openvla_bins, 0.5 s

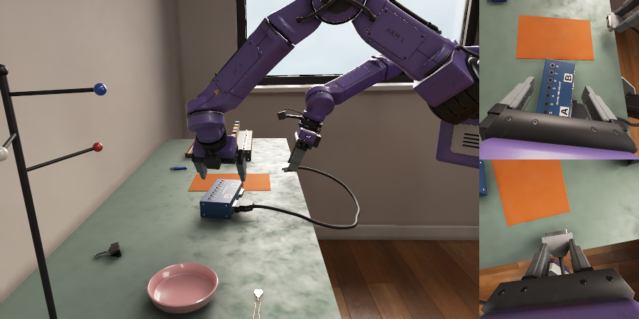R 166 16 1125, -33 89 30, 9 -29 95, 39. L -42 36 922, 15 62 77, 97 4 -22, 94. Camera 392, -2 -96 -29

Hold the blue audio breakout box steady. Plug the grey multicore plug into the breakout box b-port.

128 128 128 128 128 128 79 128 137 131 129 127 127 254
